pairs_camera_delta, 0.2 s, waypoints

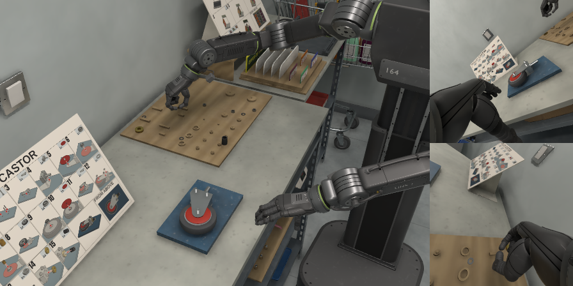R -121 -110 1489, 0 79 61, -91 25 -32, 0, tips 15 30 90, 16 46 91, 5 36 59, -8 34 53, -18 33 48. L 153 190 1103, -29 74 61, 95 30 9, 81, tips 13 10 103, 18 -89 104, 3 -90 105, -11 -90 102, -24 -88 86. Base. Camera 938, 0 -79 -61

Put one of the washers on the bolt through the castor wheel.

R: position x=-2 y=+2 z=+14 rotation rx=+0.0 ry=+0.6 rz=+0.8 thumb thumb_x=+0 thumb_y=+6 thumb_z=+1 index index_x=+0 index_y=-3 index_z=+0 middle middle_x=+0 middle_y=+0 middle_z=+3 ring ring_x=+0 ring_y=+0 ring_z=+3 little little_x=+0 little_y=+0 little_z=+3 | L: position x=+0 y=-1 z=+0 rotation rx=-0.1 ry=+0.0 rz=+0.0 | base forward=+0 left=+0 turn_left=+0.0
